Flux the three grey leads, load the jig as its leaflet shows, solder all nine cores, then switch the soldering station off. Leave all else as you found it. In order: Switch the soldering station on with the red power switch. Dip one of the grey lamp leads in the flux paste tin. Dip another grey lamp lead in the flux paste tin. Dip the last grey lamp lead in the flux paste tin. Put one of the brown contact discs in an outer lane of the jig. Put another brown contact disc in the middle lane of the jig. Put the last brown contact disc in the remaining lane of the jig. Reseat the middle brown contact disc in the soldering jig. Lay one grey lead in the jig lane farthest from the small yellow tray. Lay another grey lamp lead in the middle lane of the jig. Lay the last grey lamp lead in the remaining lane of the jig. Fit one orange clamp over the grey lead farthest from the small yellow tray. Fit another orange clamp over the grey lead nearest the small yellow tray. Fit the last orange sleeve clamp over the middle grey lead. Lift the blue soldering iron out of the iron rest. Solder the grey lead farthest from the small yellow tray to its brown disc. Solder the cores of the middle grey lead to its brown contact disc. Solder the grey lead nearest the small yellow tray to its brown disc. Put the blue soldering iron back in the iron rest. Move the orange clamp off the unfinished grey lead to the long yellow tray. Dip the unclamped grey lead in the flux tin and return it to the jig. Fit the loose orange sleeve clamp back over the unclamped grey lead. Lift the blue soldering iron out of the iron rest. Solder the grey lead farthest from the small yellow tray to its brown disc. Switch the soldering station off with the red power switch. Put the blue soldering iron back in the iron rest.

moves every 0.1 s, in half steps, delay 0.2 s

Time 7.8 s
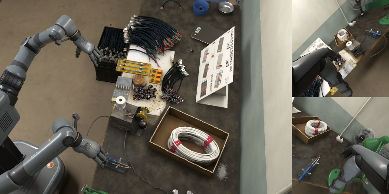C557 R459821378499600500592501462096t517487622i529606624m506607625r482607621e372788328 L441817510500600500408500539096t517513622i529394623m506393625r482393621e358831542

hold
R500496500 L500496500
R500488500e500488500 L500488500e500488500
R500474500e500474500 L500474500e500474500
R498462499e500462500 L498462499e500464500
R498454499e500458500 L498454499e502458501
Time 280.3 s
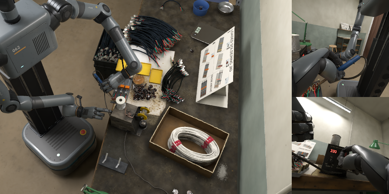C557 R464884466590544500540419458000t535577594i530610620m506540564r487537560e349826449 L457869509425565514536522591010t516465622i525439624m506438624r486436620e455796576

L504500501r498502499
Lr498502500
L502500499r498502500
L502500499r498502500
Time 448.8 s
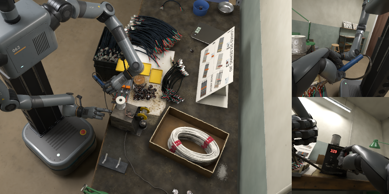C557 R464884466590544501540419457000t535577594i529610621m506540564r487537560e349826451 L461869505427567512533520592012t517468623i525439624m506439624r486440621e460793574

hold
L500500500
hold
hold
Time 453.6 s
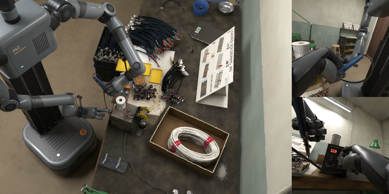C557 R464884466590544501540419457000t535577594i530610620m506540564r487537560e349826451 L463863499427567512533520592012t517468623i525439624m506439624r486440621e462792572

hold
R492498493494496506500
R485498487488492513500e459502471
R476496482483488520500
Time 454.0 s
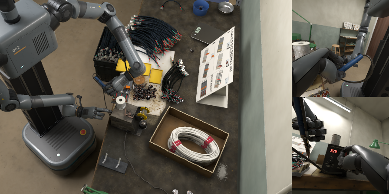C557 R463884466589546501542419459000t535577594i530610620m506540564r487537560e347826450 L463863499426567512533520592012t517468623i525439624m506439624r486440621e462792572

R475494480480486523500
R477492474478484525500 Lt505465484m500514493
R483490474478484525500
R487490475480484525500
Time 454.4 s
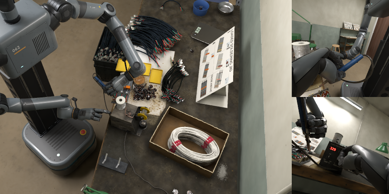C557 R458884462581559502557422472000t535577594i530610620m506540564r487537560e337826445 L463863499427567512533520592012t517468623i525439624m506439624r486440621e462792572

R489490476480484525500
R492490479481484521500
R498492480485488516500
R509496484491494510500
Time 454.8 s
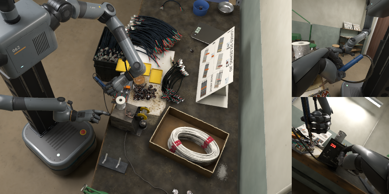C557 R455882456568574500574432494000t535577594i530610620m506540564r487537560e325825455 L463863499427567512533520592012t517468623i525439624m506439624r486440621e462792572

R518500489
R523502492
R526502491i500500501 L501500498
Ri500502500
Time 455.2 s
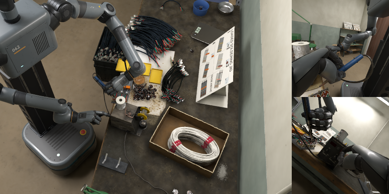C557 R457882454565576499576435499000t535577594i529606621m506540564r487537560e328825463 L463863499427567512533520592012t517468623i525439624m506439624r486440621e462792572

R509498499
R489492501i501511496e490494526
R468488503i501512496
R455486505i501511496
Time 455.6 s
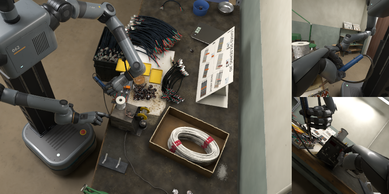C557 R457881453565576499576435499000t535577594i529603623m506540564r487537560e328824464 L463864499427567512533520592012t517468623i525439624m506439624r486440621e462792572

R455488505i500503499
R474492504i500498501
hold
hold
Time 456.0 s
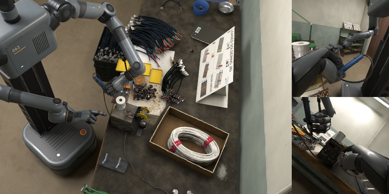C557 R449878454565576499576435498000t535577594i530612620m506540564r487537560e320822466 L463863499427567512533520592012t517468623i525439624m506439624r486440621e462792572

R500502500
hold
hold
hold
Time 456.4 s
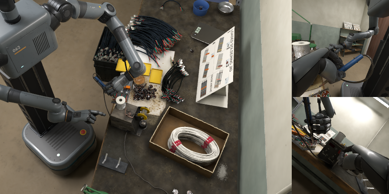C557 R449879454564577499576436498000t535577594i530610621m506540564r487537560e320822466 L463864499427567512533520592012t517468623i525439624m506439624r486440621e462792572

hold
R486488485
R468472469499500502500 L502496499
R454460451501502504500 L509480497499500491500
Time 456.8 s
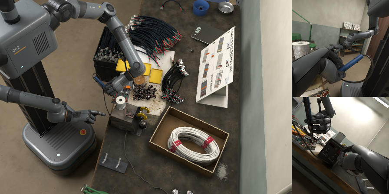C557 R448878453564576499576436498000t535577594i530610621m506540564r487537560e319822466 L463864499426567512533520592012t517468623i525439624m506439624r486440621e462792572

R451456435501506504500e464482516 L519460493498498480500
R456456424502508507500e468486503 L531444488496496472500
R462458417503510511500e481492500 L536432484496496465500
R472460412504514514500e495498503 L539428476497496463500e515432527
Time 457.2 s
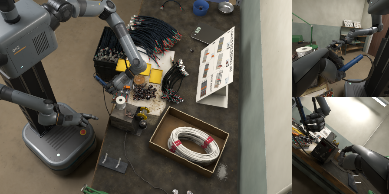C557 R438869440561579497579439495000t535577594i530610621m506540564r487537560e312818470 L467857498435576510534517592012t517468623i525440624m506439624r486440621e463786576

R477466409504518514500e503504497 L537430469497498463500
R482466409502518513500e507508485 L534434456497498463500
R482466409504518516500e507508471 L529440438496496465500
R482464407504518516500e503510455 L517454417497496470500
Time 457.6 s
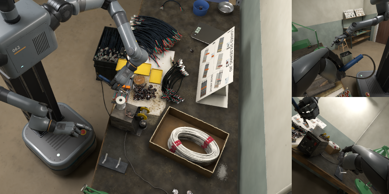C557 R432861421553585493583447485000t535577594i530610621m506540564r487537560e311819468 L476842491458591506536510593012t517468623i525439624m506439624r486441621e466773580

R481464404504518516500e502510444 L507470402497498476500
R483464405504518516500e511512449 L499484393498498480500
R482464407504518514500e521512458 L496492390498498485500
R482466409504518514500e529512461 L492496391498498487500
